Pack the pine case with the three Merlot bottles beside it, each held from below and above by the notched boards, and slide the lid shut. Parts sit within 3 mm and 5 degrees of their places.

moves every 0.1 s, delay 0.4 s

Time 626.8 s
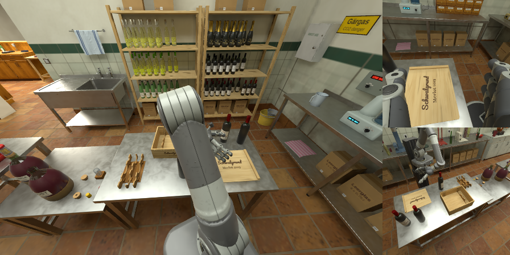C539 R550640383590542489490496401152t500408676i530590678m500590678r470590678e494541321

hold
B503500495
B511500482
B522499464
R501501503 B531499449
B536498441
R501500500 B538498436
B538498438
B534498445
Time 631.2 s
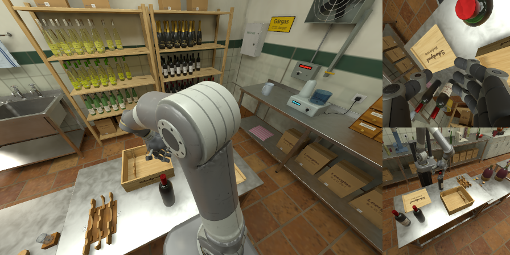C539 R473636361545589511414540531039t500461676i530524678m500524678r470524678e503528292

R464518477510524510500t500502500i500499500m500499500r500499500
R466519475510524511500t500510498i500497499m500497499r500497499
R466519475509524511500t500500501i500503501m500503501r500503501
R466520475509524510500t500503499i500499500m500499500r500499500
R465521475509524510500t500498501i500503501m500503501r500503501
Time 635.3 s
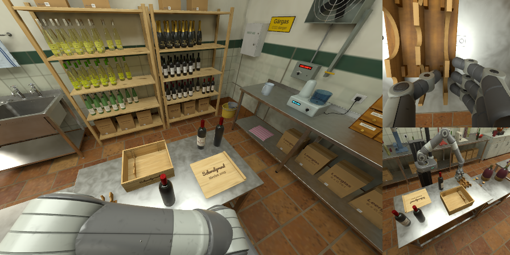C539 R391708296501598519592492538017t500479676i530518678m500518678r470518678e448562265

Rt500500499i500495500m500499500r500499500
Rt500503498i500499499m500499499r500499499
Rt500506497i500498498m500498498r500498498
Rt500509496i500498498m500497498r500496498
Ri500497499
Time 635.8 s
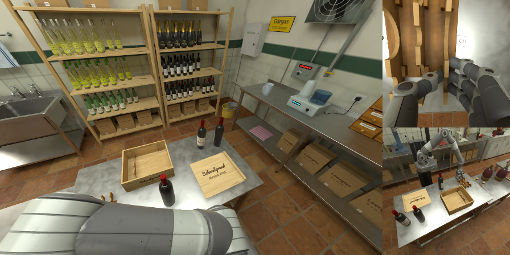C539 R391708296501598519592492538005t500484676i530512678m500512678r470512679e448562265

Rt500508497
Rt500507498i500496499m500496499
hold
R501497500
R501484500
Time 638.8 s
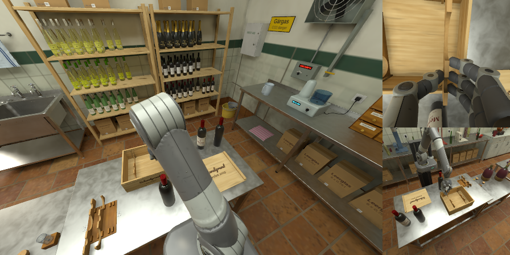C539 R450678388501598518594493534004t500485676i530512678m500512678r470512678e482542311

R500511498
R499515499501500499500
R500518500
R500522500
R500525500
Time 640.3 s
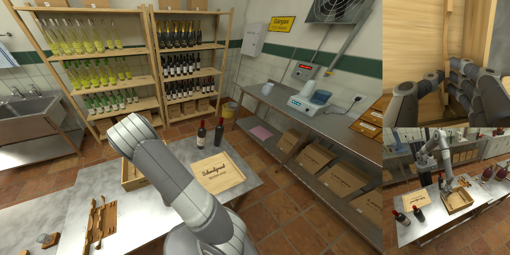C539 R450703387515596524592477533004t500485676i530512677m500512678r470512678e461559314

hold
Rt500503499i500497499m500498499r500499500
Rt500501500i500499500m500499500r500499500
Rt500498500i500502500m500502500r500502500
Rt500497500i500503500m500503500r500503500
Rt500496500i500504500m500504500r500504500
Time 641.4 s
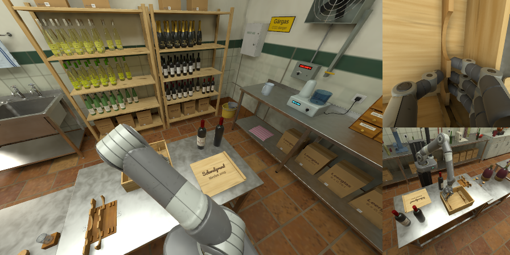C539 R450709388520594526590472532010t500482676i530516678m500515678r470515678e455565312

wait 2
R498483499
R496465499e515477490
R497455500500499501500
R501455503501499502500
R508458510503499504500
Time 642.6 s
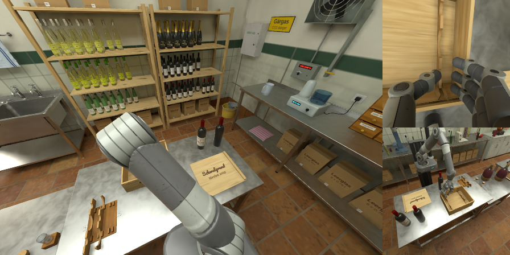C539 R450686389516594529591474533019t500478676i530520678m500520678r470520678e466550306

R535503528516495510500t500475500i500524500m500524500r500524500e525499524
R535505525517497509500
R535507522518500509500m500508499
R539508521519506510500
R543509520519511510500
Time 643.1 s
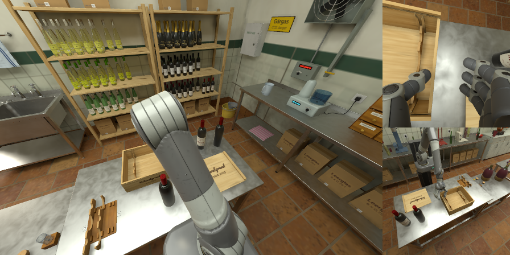C539 R469678407490584554591485539078t500449676i530549679m500550679r470549678e488540314

R545510518519514510500e489533539
R545511516519513509500e491540543
R543512514519509508500e501545547
R541513512519505507500e512549549
R540514511518502506500e522552549
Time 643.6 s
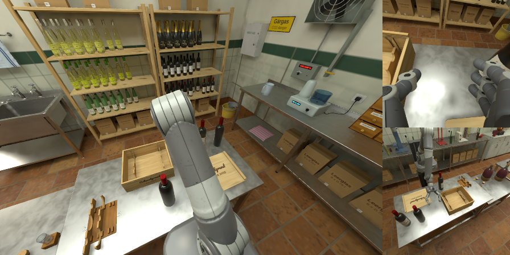C539 R488680419484561577595489529102t500437676i530561678m500561678r470561678e489547327

R538515511518498506500e534555549
R537515510518496505500e545555545
R534514509516496504500e549551535
R528512506513497503500e544541524
R515507502508498502500e527524513
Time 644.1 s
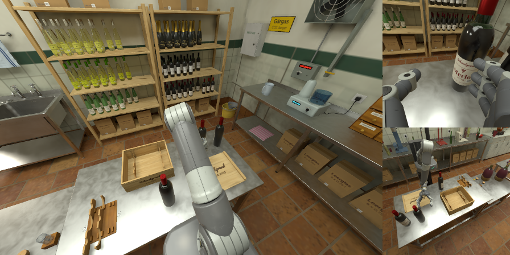C539 R514686427488527596599498513102t500436676i530561678m500562678r470561678e496576357

hold
hold
R500501500
R500501503t500507500i500496500m500495500r500495500
R498501510
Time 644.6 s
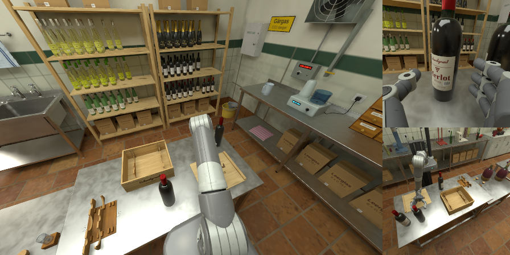C539 R527691431482504598598500518102t500436676i530561678m500562678r470561678e513593367

R496500517i500496500m500495500
R495500522t500502500i500496500m500495500r500495500
R495501524i500496500
R495501523t500501500e487504499
R496501519t500502500i500498500e488503499
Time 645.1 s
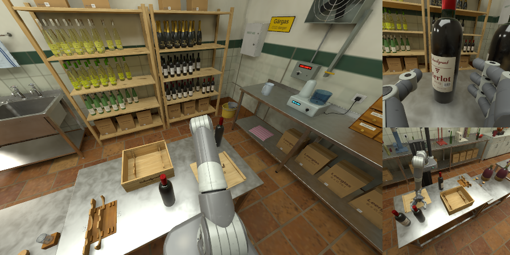C539 R526691434482503598598500518093t500441676i530558678m500558678r470558678e512594368

R497500515i500498500m500497500r500498500e492502499
R498500511t500499500i500499500m500499500r500499500
Rt500503500i500498500m500498500r500498500
Rt500501500i500500499m500501500r500501500
hold
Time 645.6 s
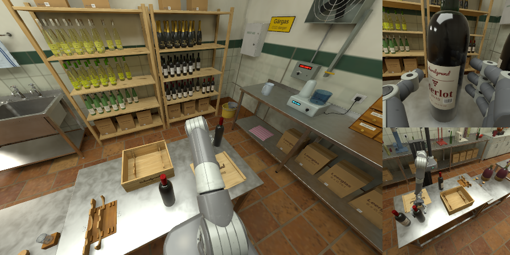C539 R524692445482503598598500519088t500443676i530554678m500554678r470554678e508595367

Rt500504500i500495500m500495500r500495500
Rr500495500
R500500500t500504500
Rt500505500i500495500m500495500r500495500
Ri500495500m500495500r500495500
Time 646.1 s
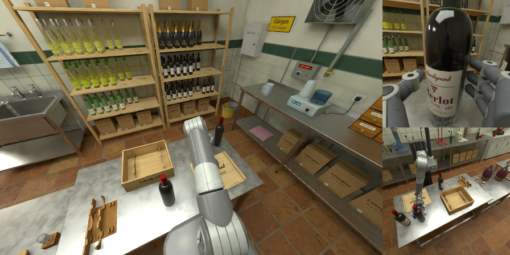C539 R524691448482504598598500518085t500444676i530553678m500553678r470553678e506596367

Rt500505500i500495500m500495500r500495500
Rt500505500i500499500m500501500r500499500
Rt500507499i500497500m500497500r500497500
Rt500518497i500491499m500491499r500491499
Rt500528494i500485498m500484498r500485498
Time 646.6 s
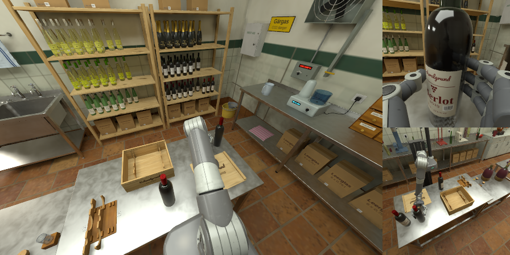C539 R524692448482504598598500518072t500450676i530546678m500546678r470546678e506596367

Rt500528493i500484497r500484497
Rt500530493i500483497m500482497r500482497
Ri500483497
Rt500529493
hold
R500496500
R499486500499500501500
R496474499499501502500
R490466497499501503500e489467486
R483465495497502505500e486465482
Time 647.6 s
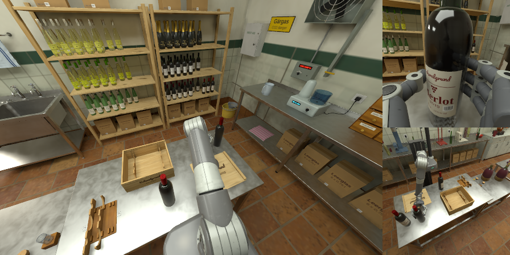C539 R524691448482504598598500518068t500453676i530545678m500545678r470545678e506596367

R475467494495503508500e483461477
R468469492494504510500
R462472490493504512500
R459474489492504513500
R458477488491505513500e486463465
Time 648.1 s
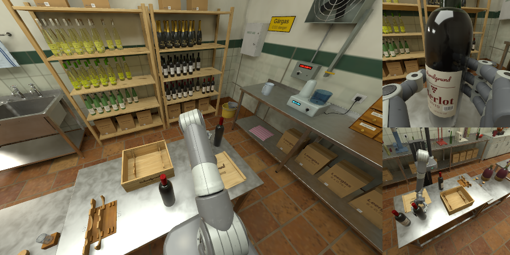C539 R518678446484508598599507515068t500453676i530545678m500545678r470545678e502582361

R458478488490505513500e488466464
R457480488490504513500e493470466
R457481488490504514500e496474467
R457483487490505514500e499477469
R457484486490505513500e500482473
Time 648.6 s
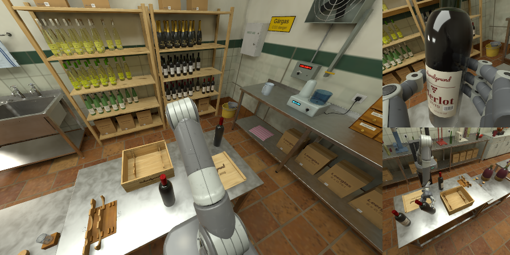C539 R494665440490522597594535502068t500453676i530545678m500545678r470545678e492557340

R457487486490504513500e497485476
R457490486490504513500e496489479
R457493485490504513500
R457495485490504513500
R457499485489505513500
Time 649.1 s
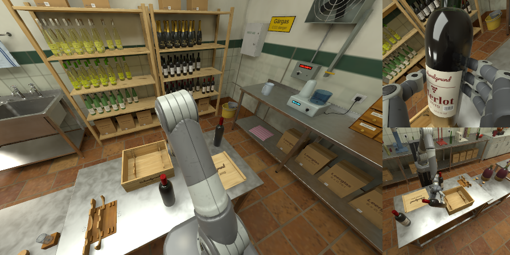C539 R472658434491537592582555486068t500453676i530545678m500545678r470545678e491546327

R457502484489505512500
R458505483490504512500
R459507483490504512500
R460510483489504512500
R459511483489504512500
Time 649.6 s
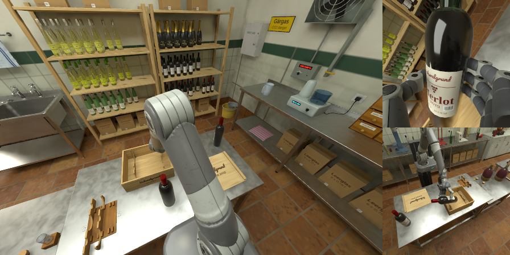C539 R448658426488553584564568466068t500453676i530545678m500545678r470545678e488542318

R460514483490504512500
R462515484490504511500
R466515484490504510500
R469513486492503509500
R474511487493503508500
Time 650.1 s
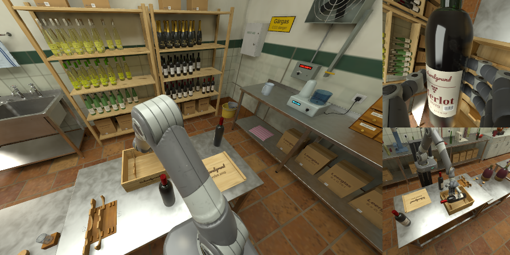C539 R424666417481566573544572446068t500453676i530545678m500545678r470545678e481545316

R480507490494502506500
R490501494
R499498497500500501500
hold
hold
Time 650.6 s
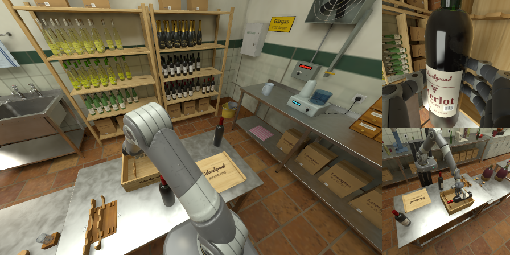C539 R405676409473574562527567431068t500453676i530545678m500545678r470545678e473552319

R502506500
R502517501
R501525502
R500526502
R501526501
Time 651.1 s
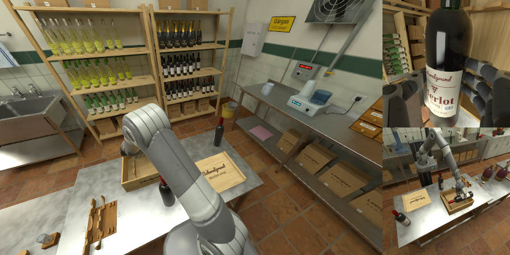C539 R405676409473574562526568431068t500453676i530545678m500545678r470545678e472552319

R501525501
R500523500
R500520500
R500516500
R501512501
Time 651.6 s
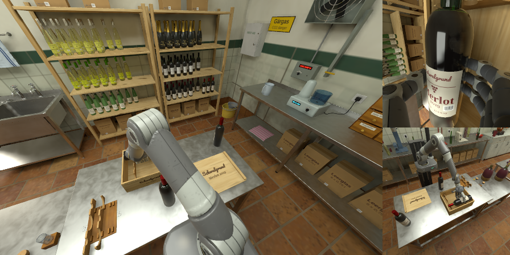C539 R404694410473574562526567431068t500453676i530545678m500545678r470545678e468563329

R500508501
R500505500
R501501499
hold
hold
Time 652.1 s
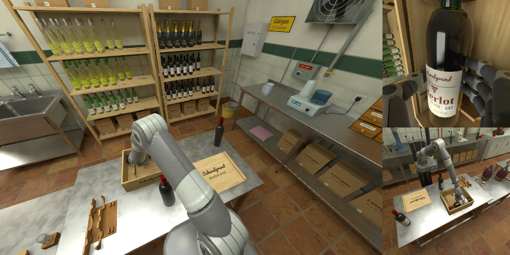C539 R404704411473574562526568431068t500453676i530545678m500545678r470545678e467570334

hold
hold
R501495499
hold
R501495499
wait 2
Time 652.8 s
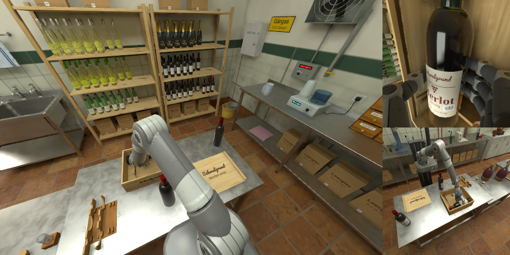C539 R404706412473574562526568431068t500454676i530545678m500545678r470545678e467572336

R501499500t500521496i500486498m500486498r500486498
R501499499t500507499i500495499m500495499r500495499
Rt500499500i500501500m500501500r500501500
Rt500498500i500502500m500502500r500502500
Rt500496500i500502500m500502500r500502500
Rt500496500i500502500m500502500r500502500
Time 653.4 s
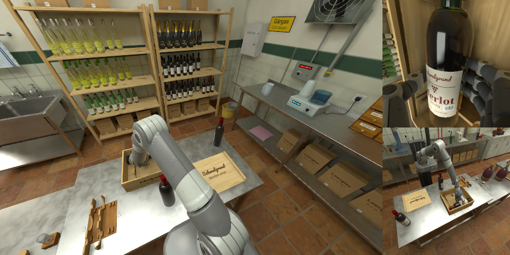C539 R404706412473574562526568431069t500453676i530545678m500545678r470545678e467572336

Rt500496500
Rt500496500
R501499498t500496500
R503491493i500499500
R506480487t500497500
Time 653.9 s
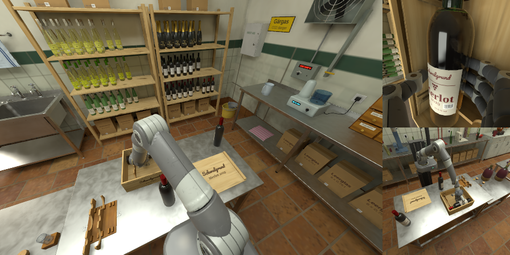C539 R404705412473573562526568431075t500451675i530550678m500550678r470550679e467572336

R507470485t500499500
R506464486t500501500
R507458488499498500500
R509452490499497499500
R515451491499493498500
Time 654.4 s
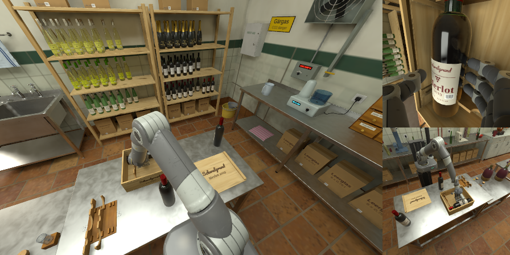C539 R406699408473573562526568431079t500448675i530550678m500550678r470550679e468567333

R520454490497488498500t500496501i500504500m500504500r500504500
R529459491496483497500t500488501i500512500m500512500r500512500
R537464491495478497500m500511500
R541467489495475496500t500491500
R543469489495474496500t500496499
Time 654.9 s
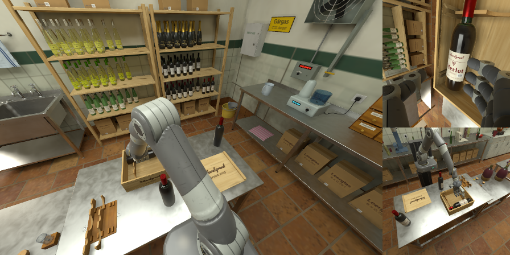C539 R413671401467575557535566433080t500448676i530550678m500551678r470551679e483544318

R542471488495473496500
R541473487496473497500
R538477487498474500500
R536481485501474502500
R532486485504475504500
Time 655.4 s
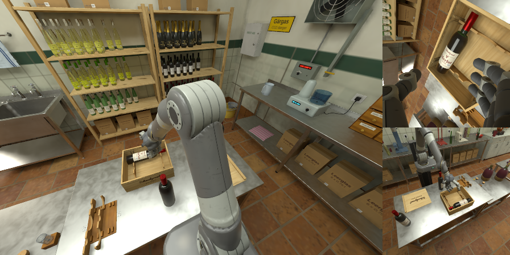C539 R431654395453581535563559449101t500437676i530561678m500561678r470561679e503533311

R528490484505477507500
R527493484506478508500
R528494483508477509500
R528497482509476510500
R527501482509475512500
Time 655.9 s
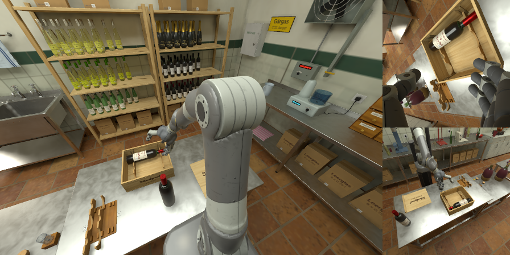C539 R452643385438578511577562490102t500436676i530561678m500561678r470562679e519528304

R526507481509475513500
R524513482509476513500
R522518482510476514500
R520523482510476515500
R519525482510477515500
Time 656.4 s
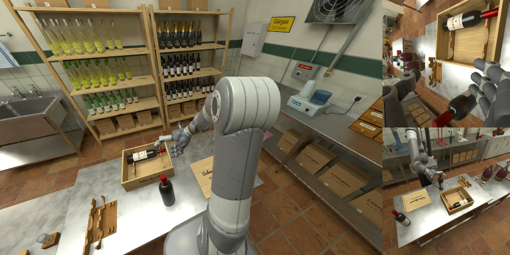C539 R467642375423564493558574534102t500436676i530561678m500561678r470562679e526530309

R518526482511479515500
R515527482513481516500
R512530481515484517500
R509532482516488518500
R507534482518492519500
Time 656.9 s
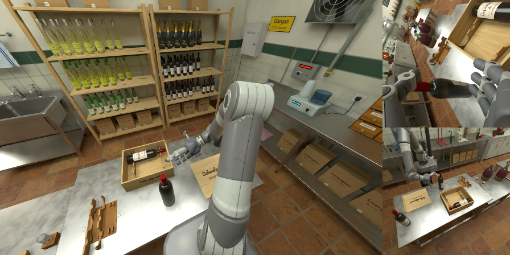C539 R476653365417547471519574564102t500436676i530561678m500561678r470562679e536539325

R505535481518494520500
R504536481519494521500
R504535483519495520500
R504533484517496518500
R503529484515496516500
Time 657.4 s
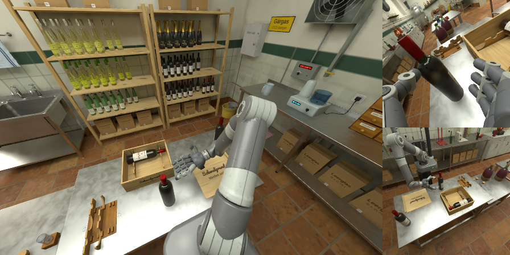C539 R482670355412528462479549584102t500436676i530561678m500561678r470562679e554558342

R502525487513497514500
R501518491509498510500
R501508496504499504500
hold
hold
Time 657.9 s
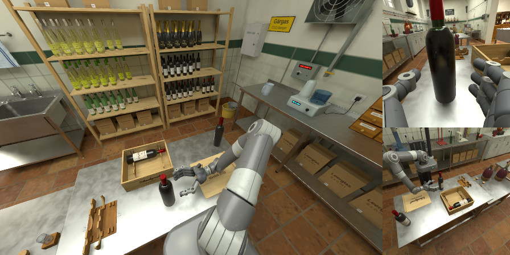C539 R484689345409505459459505591102t500436676i530561678m500561678r470562679e578594351

hold
R500500500500500500500
R497500498t500507501i500495500m500496500r500496500
R490500495t500507501
R483501492t500506500m500496500
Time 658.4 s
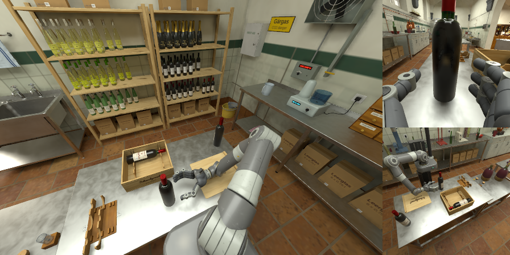C539 R484691344409503459459501591102t500436676i530561678m500561678r470562679e580598351

R478501490501500500500t500502500i500496500m500495500r500496500e489501508
R477501489r500496500e489501508
R479501490t500501500r500496500
R482500492t500502500
R486500494t500503500i500497500m500497500
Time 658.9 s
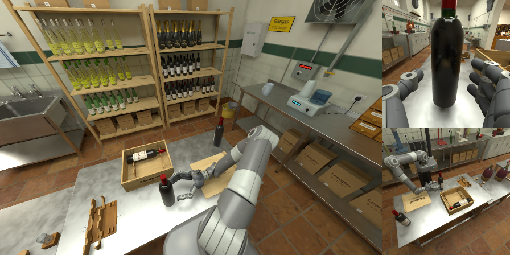C539 R479691341409503459458500591092t500442676i530557678m500558678r470558679e579599353

R490500495t500500499i500499500m500499500
Rt500504500i500498500m500498500r500498500
Rt500501500i500501500m500501500r500499500
Rt500502500i500498500m500498500r500498500
Rt500505500i500495500m500495500r500495500
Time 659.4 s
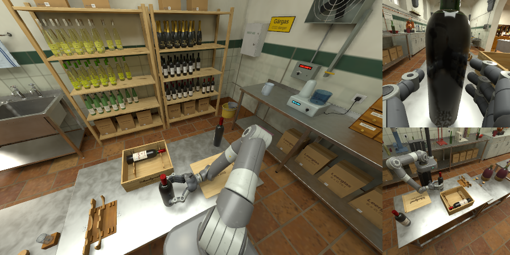C539 R468691336409503458458500591086t500444676i530553678m500553678r470554679e574600356

hold
Rt500505500i500495500m500495500r500495500
Rt500505500i500495500m500495500r500495500
Rt500505500i500495500m500495500r500495500
Rt500499500i500495500m500495500r500495500
Rt500503500i500499500m500498500r500499500
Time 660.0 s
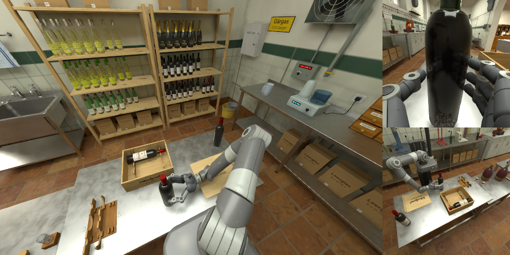C539 R468691336409503459459500591078t500448676i530549678m500549678r470550679e574600356

Rt500515498i500493499m500493499r500493499
Rt500527495i500488498m500488498r500488498
Rt500530493i500485497m500485497r500485497
Rt500531493i500484497m500484497r500484497
Rm500484497r500484497
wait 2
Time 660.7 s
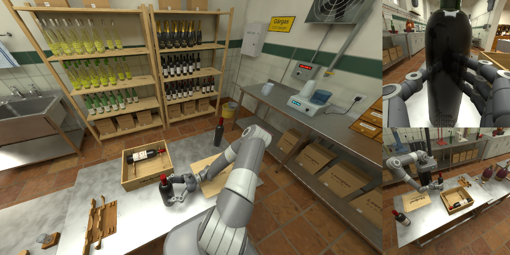C539 R468691336409503458458500591069t500452676i530545678m500545678r470545678e574600356

hold
hold
R500501500
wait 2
R499489501500500499500
R499477501499500498500
R497468502496501497500
R496466503494502495500
R494470505491502492500
R492474507489503489500
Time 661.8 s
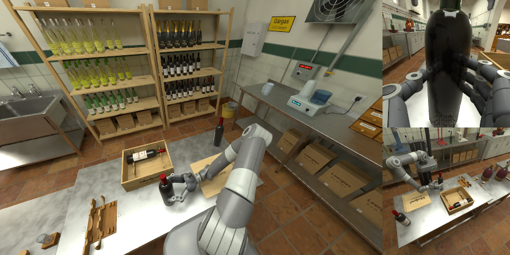C539 R468689336409505459459500591069t500452676i530545678m500545678r470545678e574599356

R491477509487504486500
R491479510486504485500
R490480510486504485500
R490480511486505485500
R490480510486505485500
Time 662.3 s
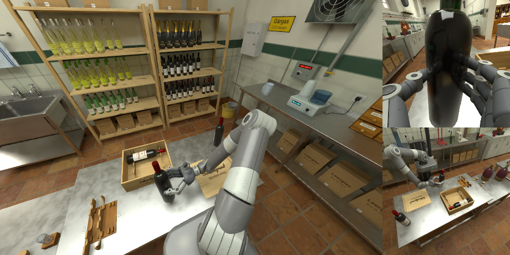C539 R465674339409514462465521591069t500452676i530545678m500545678r470545678e567577351

R491480510486504485500
R491481511486505485500
R490482511486506485500
R490484510487507485500
R491486510487508485500
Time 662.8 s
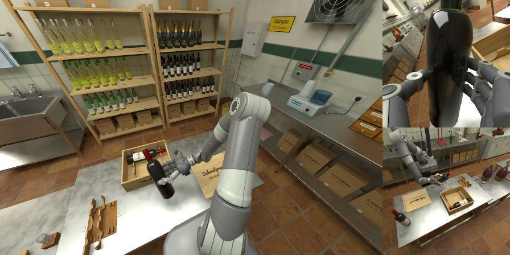C539 R459664345412531463484554583069t500453676i530545678m500546678r470546678e548554342

R491488510488509485500
R491489510489510485500t500528493i500482498m500482498r500482498
R490490509489511485500
R490490509489511486500
R491490510489511485500
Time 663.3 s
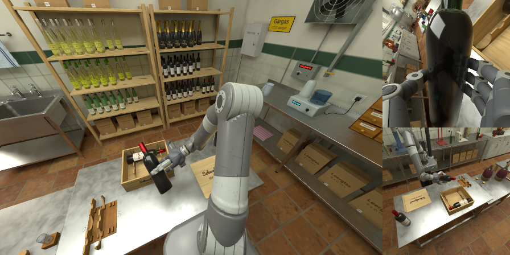C539 R454657351419547464514574566069t500454676i530546678m500546678r470546678e532541330

R491490510489511485500
R490491509489511485500
R490491509489511485500
R490493509490511485500
R491495508491512485500
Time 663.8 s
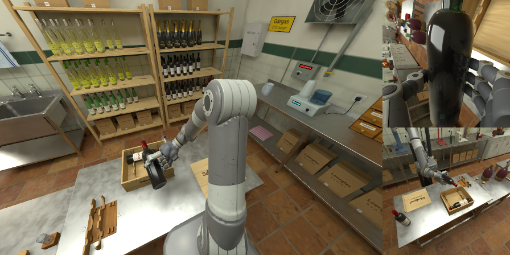C539 R448653356429562468548577542069t500455676i530547678m500547678r470547678e523535320

R491496507491512485500
R491498507491513484500
R491500507492513484500
R491501507492513484500
R491501506492513484500
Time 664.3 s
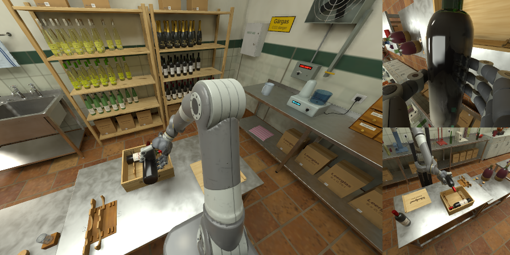C539 R442651361442575468575564514069t500455676i530547678m500547678r470547678e515534317

R490501506493513485500
R490501506493513485500
R491500506492513484500
R491501507492513484500
R490502508492513484500
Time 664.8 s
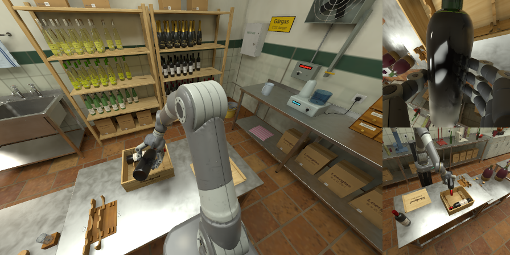C539 R437654365459585467591538484069t500454676i530547678m500547678r470547678e506536318

R490503507493512484500
R490504507493512485500
R490506506493512484500
R490508506493512483500
R489511507494511483500
